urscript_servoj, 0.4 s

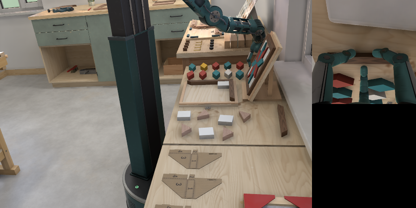R joints -51 34 42 32 -47 127, 373 433 26, -1 0 -100, -4 -100 0, 44, tips 0 -30 152, 26 15 152, -26 15 153. Torso joints 724. Base. Camera 839 -1175 635, -54 73 -43, 83 55 -11
servoj([-0.8927, 0.5949, 0.7257, 0.5640, -0.8150, 2.2152])
rq_move(179)
set_thumb([0.000, -0.030, 0.152])
set_index([0.026, 0.015, 0.152])
set_middle([-0.026, 0.015, 0.153])
set_torso([0.724])
set_base([0.000, 0.000, 0.0000])

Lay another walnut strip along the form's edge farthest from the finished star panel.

servoj([-0.8982, 0.6004, 0.7050, 0.5569, -0.7924, 2.2178])
set_thumb([0.000, -0.029, 0.153])
set_index([0.027, 0.016, 0.152])
set_middle([-0.027, 0.016, 0.153])
